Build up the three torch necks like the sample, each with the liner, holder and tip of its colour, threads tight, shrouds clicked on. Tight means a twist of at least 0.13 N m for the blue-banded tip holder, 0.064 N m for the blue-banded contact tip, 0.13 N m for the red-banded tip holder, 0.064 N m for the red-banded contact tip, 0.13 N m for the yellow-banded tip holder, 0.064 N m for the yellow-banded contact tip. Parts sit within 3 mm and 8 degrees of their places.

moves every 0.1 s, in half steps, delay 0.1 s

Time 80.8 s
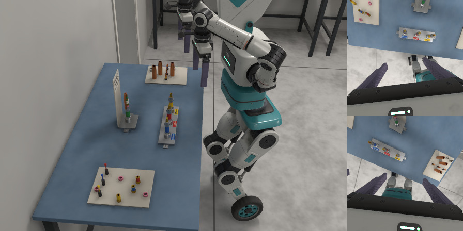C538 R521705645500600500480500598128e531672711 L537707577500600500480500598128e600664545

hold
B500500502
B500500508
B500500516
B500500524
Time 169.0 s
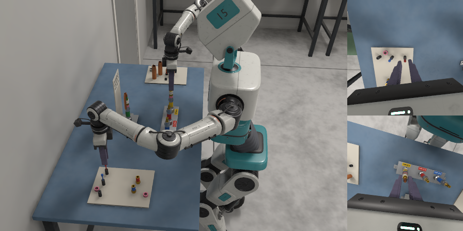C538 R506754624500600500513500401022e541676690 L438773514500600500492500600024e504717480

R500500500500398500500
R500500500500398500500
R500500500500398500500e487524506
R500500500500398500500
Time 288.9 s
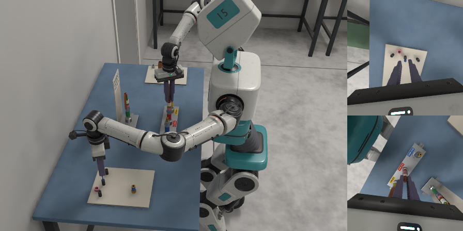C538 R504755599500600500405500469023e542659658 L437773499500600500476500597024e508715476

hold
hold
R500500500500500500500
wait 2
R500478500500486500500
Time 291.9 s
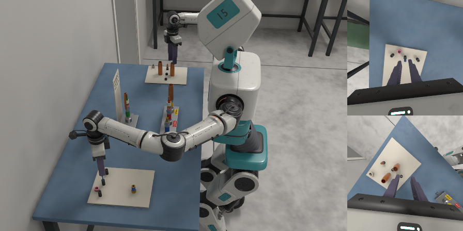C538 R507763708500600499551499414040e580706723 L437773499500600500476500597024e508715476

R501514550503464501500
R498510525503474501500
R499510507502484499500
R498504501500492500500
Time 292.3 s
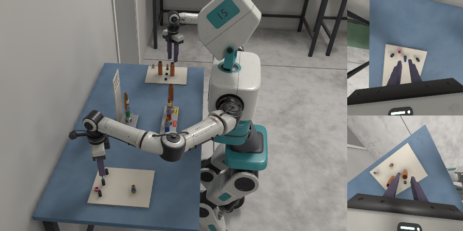C538 R508767718500600500569500428040e582709724 L437773499500600500476500597024e508715476

hold
hold
hold
R499518498
R499538498
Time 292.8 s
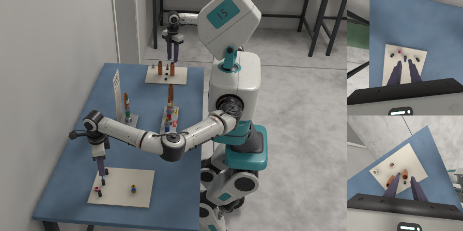C538 R507767718500600500571500430040e582709724 L437773499500600500476500597024e508715476

R497556499e502524504
R498564501e502526504
R500554500
R500536500
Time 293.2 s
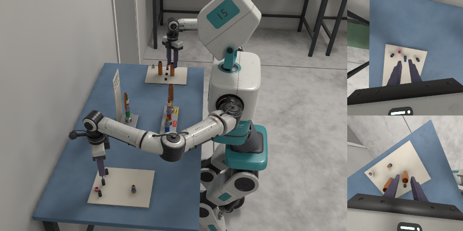C538 R507778718500600500571500430040e582713724 L437773499500600500476500597024e508715476

R500520500
R500510500
hold
hold
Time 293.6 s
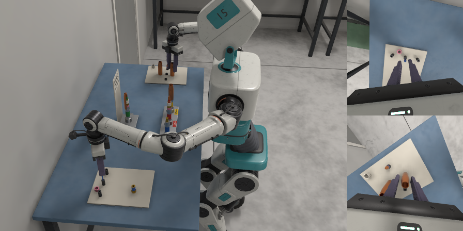C538 R507784717500600500571500430040e582715724 L437773499500600500476500597024e508715476

R500500500500500500460
hold
R500502500
hold
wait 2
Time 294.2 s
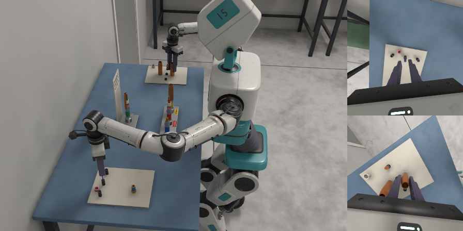C538 R507784717500600500571500430027e582715724 L437773499500600500476500597024e508715476

hold
hold
R501478497500486500500
R500452491500472500500
R498430470500464500500
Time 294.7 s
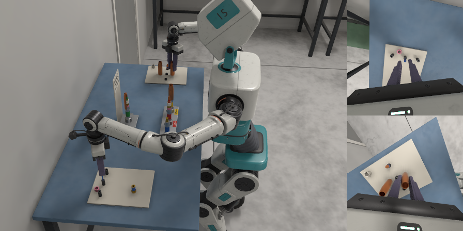C538 R507781717500600500576500435026e582715724 L437773499500600500476500597024e508715476

R497418449502460499500
R499420430502458499500
R498430418499456498500
R497440409499456498500e466460489
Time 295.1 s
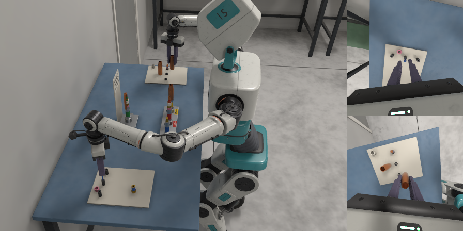C538 R507764705499600501592501461026e579710724 L437773499500600500476500597024e508715476

R497448405497456499500e465454485
R497454401498458501500e463454481
R498458398498458501500
R498460398499456498500
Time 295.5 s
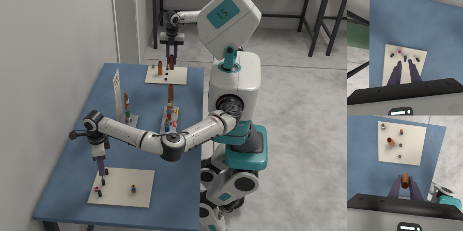C538 R506753683500600501600500494026e572700720 L437773499500600500476500597024e508715476

R498462398499456498500
R495462397498458501500e450452463
R495462397498458501500e450452457
R497462396497456499500e447456451
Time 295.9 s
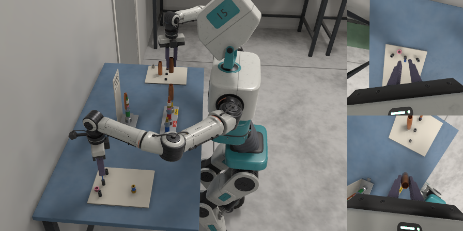C538 R506744661500600501596500527026e560690713 L437773499500600500476500597024e508715476

R495462397497456499500e447458445
R496462399498458501500e447460441
R498462398498458501500e449464435
R498464398498456501500e451468430
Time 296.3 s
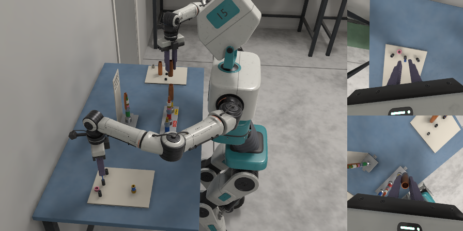C538 R505735638500600501582500558026e548680701 L437773499500600500476500597024e508715476

R495466397500456500500e453472425
R495470397500458500500e453476420
R497480396498458501500e458484420
R497502405498456501500e459496429
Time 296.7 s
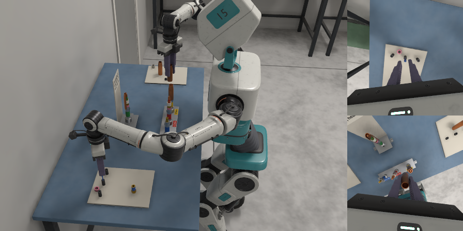C538 R505728614500600501558499582026e537674683 L437773499500600500476500597024e508715476

R497522420498458501500e462506440
R497534449498460501500e470516467
R498538477498462501500e478522490
R499528494500472500500e486518502
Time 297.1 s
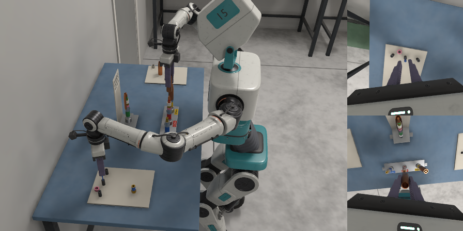C538 R504734599500600500529500596026e529674670 L437773499500600500476500597024e508715476

R502514499500484500500e493510503
R500504500500492500500e499504503
R500502500
hold
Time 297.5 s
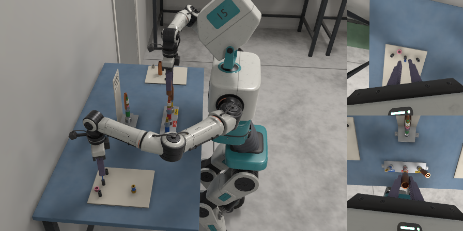C538 R504737599500600500517500598026e527677670 L437773499500600500476500597024e508715476

hold
R501514502
R501528502
R500538500
R500540500
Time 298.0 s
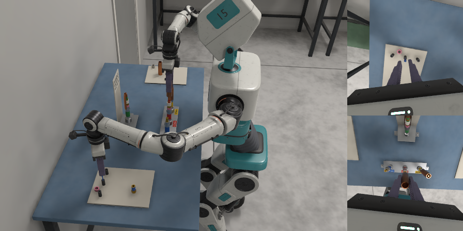C538 R504740599500600500518500598026e526678671 L437773499500600500476500597024e508715476

R500532500
R500520500
R501510502
hold
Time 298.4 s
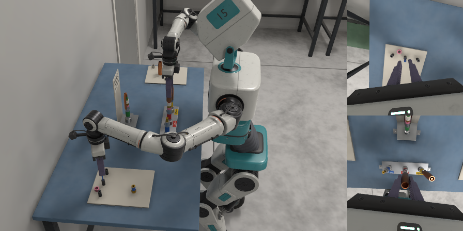C538 R504747599500600500518500598026e524681671 L437773499500600500476500597024e508715476

R500500500
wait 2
R500504500
R500508500
R500512500
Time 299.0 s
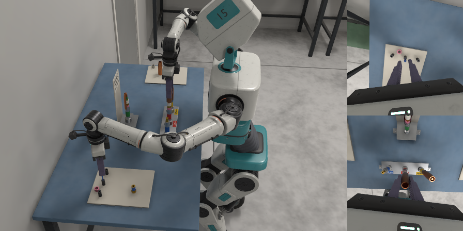C538 R504748599500600500518500598026e524682672 L437773499500600500476500597024e508715476

R500512500
R500510500
R500510500
R500510500
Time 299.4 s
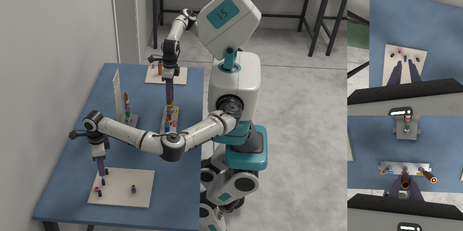C538 R504751599500600500518500598026e524683672 L437773499500600500476500597024e508715476

R500510500e501498502
R500510500e501498502
R500510500e499502503
R500510500e498504501
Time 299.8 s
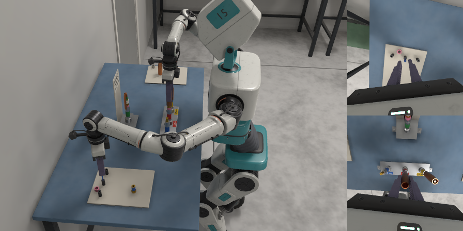C538 R504753599500600500518500598026e523683672 L437773499500600500476500597024e508715476

R500510500e498504501
R500510500e498504501
R500510500e498504501
R500512500e498504501
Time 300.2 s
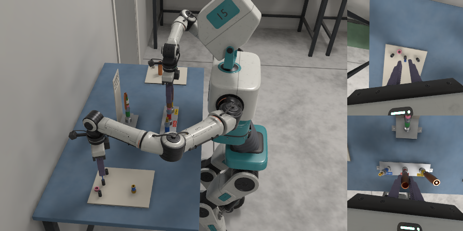C538 R504756599500600500518500598026e523684672 L437773499500600500476500597024e508715476

R500512500
R500510500
R500510500
R500510500
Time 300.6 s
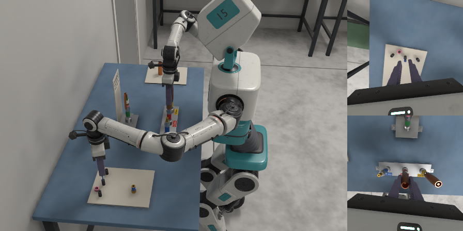C538 R504758599500600500518500598026e522685672 L437773499500600500476500597024e508715476

R500512500
R500500500
hold
hold
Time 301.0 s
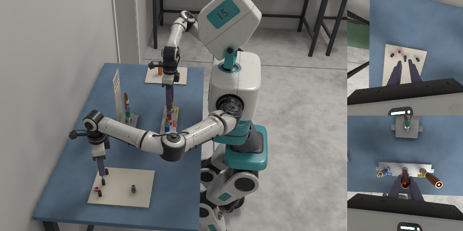C538 R504759599500600500518500598026e522685672 L437773499500600500476500597024e508715476

hold
hold
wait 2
R499500498
hold
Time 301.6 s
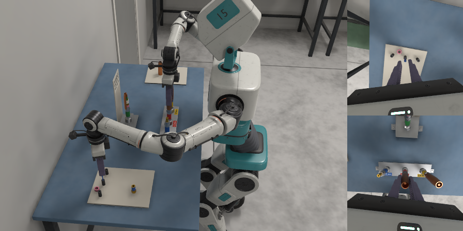C538 R504759599500600500518500598026e522685672 L437773499500600500476500597024e508715476

hold
R498500501
R500502500
R500502500
R500502500
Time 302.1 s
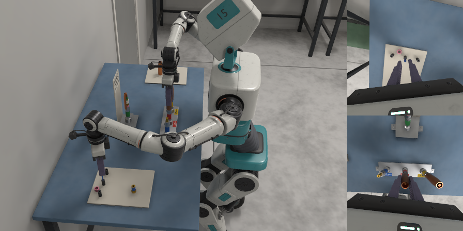C538 R504759599500600500518500598026e522685672 L437773499500600500476500597024e508715476

hold
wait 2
R500502500
R500506500
R500510500
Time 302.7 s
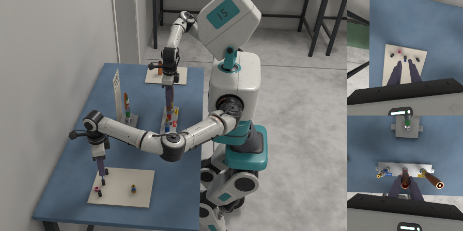C538 R504760599500600500518500598026e522686672 L437773499500600500476500597024e508715476

R500510500
R503510501
R503508501
hold
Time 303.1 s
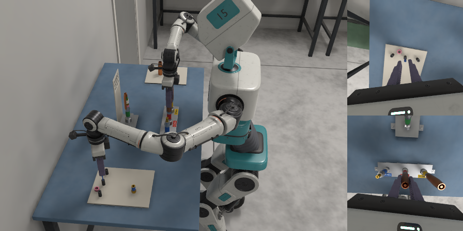C538 R504762599500600500518500598026e521687672 L437773499500600500476500597024e508715476

hold
R500500500
R500496500
hold
hold
hold
R500496500500500500514
R500496500500500500511
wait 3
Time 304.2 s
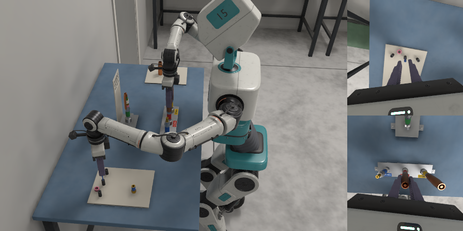C538 R504762599500600500518500598032e521687672 L437773499500600500476500597024e508715476

hold
hold
hold
L500516500
L498530501
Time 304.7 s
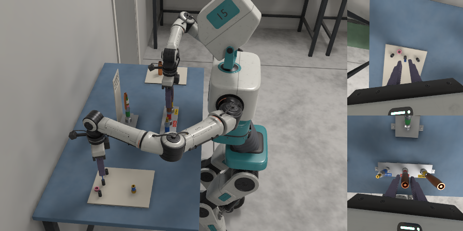C538 R504761599500600500518500598037e522686672 L437774499500600500476500597024e508715476

L497528499
L498514501
L500506500
hold
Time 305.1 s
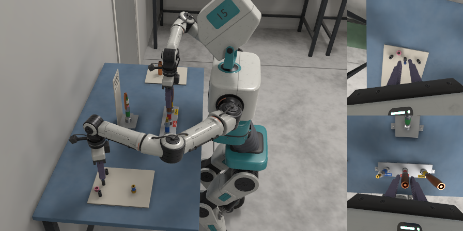C538 R504761599500600500518500598037e522686672 L436779499500600500476500597024e508717476

hold
L500500500500500500483
hold
hold
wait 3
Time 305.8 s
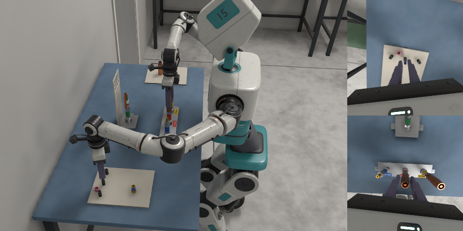C538 R504761599500600500518500598037e522686672 L437779499500600500476500597009e508717476

L500500500500500500497
L500500500500500500497
L500500500500500500497
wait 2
R500478500500504500500 L500478500
R500452500500506500500 L501452502
R500424500500510500500 L504430505
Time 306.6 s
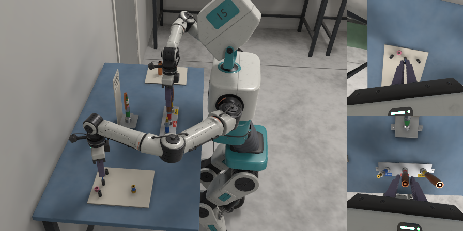C538 R504758599500600500519500598037e522686672 L436775499500600500476500597008e508717476

R501408502500512500503e524460496 L510422513
R499412512500512500500e527462501 L531428534
R496426526500512500500e525474513 L550438557
R492460550500512500500e522492534 L562452571
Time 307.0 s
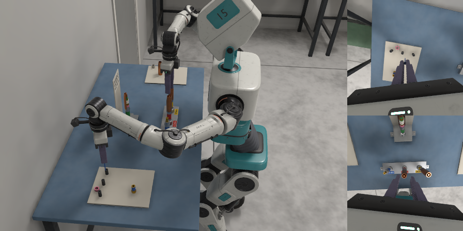C538 R504739601500600500528500596037e527678672 L441760504499600500476500597008e508711476

R486494572500512500503e522508554 L568466577
R481514590500512500503e523520566 L571474580
R481522599501512497496e528528571 L572478582
R482524600502512499500e531530569 L573482584
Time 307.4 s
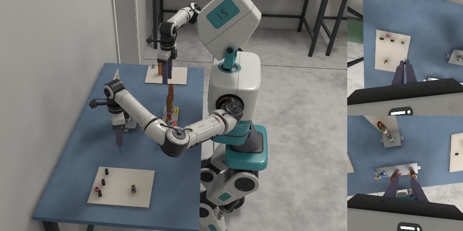C538 R501738618500600499537501593040e532679683 L456752521499600499476501597008e510708475

R480524601500510500500e535532568 L575486583
R480524601500510500500e537532562 L575486583
R482524602502512499500e538532555 L573486584
R482524602503512501500e537532549 L573486584
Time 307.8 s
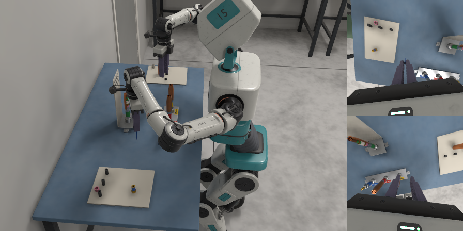C538 R496743640500600499545501589036e540687699 L472748540499600499475501597008e509705478

R480522601503512501500e538530544 L573486584
R480522601500512500500e535530539 L574486585
R481524603502512499500e533532535 L573488584
R481524603503512501500e530526528 L572492582
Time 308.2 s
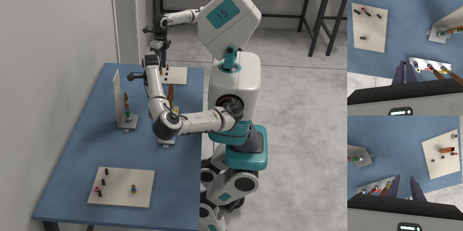C538 R492748663500600499553501585036e548694709 L488745558499600499475501597008e504699486

R480522601501512502500e528522523 L568496577
R480522601501512502500 L553502559
R480524601502512499500 L535508539
R479524599502512499500 L518508520e498492514
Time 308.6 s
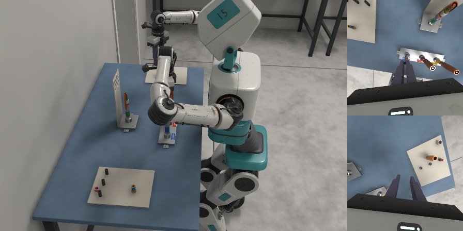C538 R487754686500600499560501580036e555700715 L501745572499600499475501597008e499693499

R480522601503512501500 L506508508
R481522603503512501500 L501506502
R480524601501512502500 L500504500
R479524599501512502500
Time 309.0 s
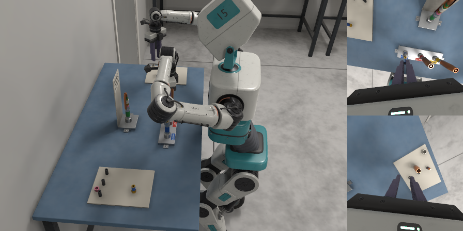C538 R483759709501600499567500574036e556704717 L502746574500600500476500597008e499692501

R480522601503512501500e481502493
R479522599503512501500
R479522590503512501500
R484520571503512501500
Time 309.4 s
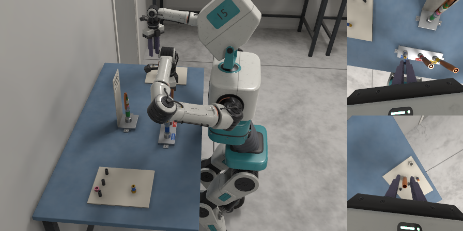C538 R479764731501600499574500567036e552706715 L502746574500600500476500597008e499693501

R487516550503510501500
R491512524503508501500
R494508507
R498504501501502502500
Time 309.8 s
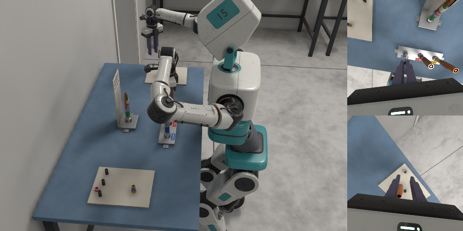C538 R477768740501600500578500562036e546708713 L502746574500600500476500597008e499693501

hold
hold
hold
hold
L500506500
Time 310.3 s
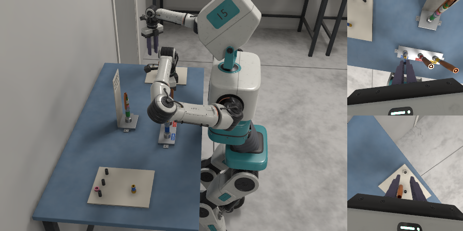C538 R477768740500600500579500562036e547708713 L502746574500600500476500597008e499693501

L498510501501500497500
L498510501
L500508500
hold
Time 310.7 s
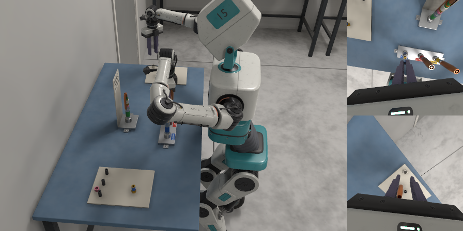C538 R477768740500600500579500562036e547708713 L502748574501600500476500597008e498694500

L500502500
hold
hold
L501522502
L500544500
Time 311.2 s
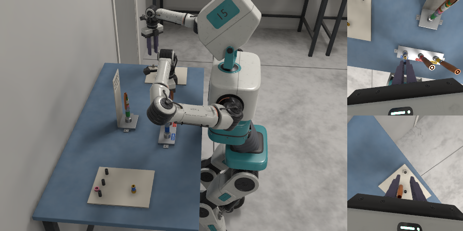C538 R477768740500600500579500562036e547708713 L502749574501600500475500597008e498694500

L499552498
L500550500
L500536500
L500518500500500500512
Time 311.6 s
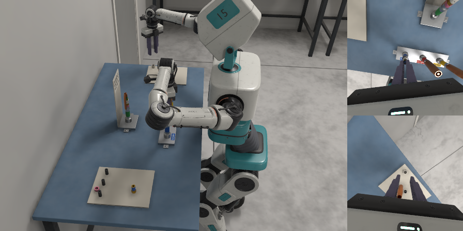C538 R477768740500600500579500562036e547708713 L502760574501600500476500597008e496699500

L500508500
hold
hold
hold
